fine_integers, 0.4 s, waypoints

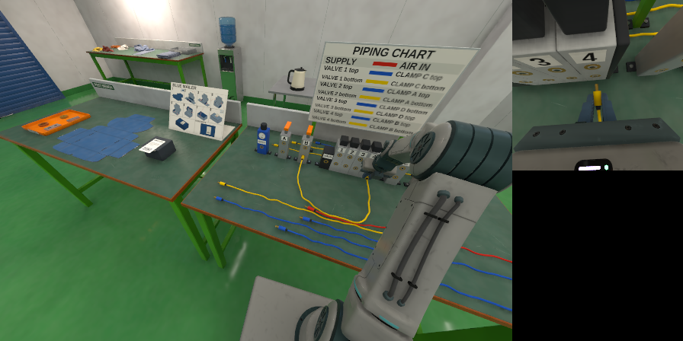R 668 -165 56, 42 -4 -91, -10 -100 0, 13. Base. Camera 3 173 607, 70 20 -69, 27 -96 0
66803,-16526,5633,30435,-1455,6776,1328,0,0,0

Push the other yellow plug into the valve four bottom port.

67649,-16473,5913,30435,-1460,6771,4,28,0,-2
